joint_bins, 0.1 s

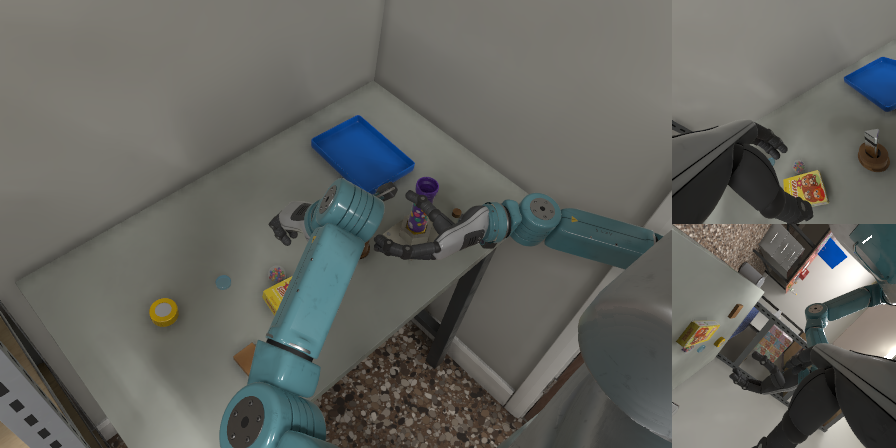R joints 10 47 -23 118 -52 23 13, 484 -139 198, 93 36 -1, -36 93 12, 96, tips 15 -17 120, 21 111 122, 4 111 123. L joints 66 3 -59 84 23 -96 73, 556 -25 146, -6 -15 -99, -97 -21 9, 72, tips 15 -3 124, 21 -90 125, 4 -91 125. Torso joints 306. Base. Camera 144 357 940, 42 -44 -79, -67 -74 6

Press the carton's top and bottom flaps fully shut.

121 131 139 128 135 134 126 255 128 128 128 128 128 128 128 128 128 124 132 125 128 131 136 116 193 128 128 128 128 128 128 128 128 128 128 128 128 128
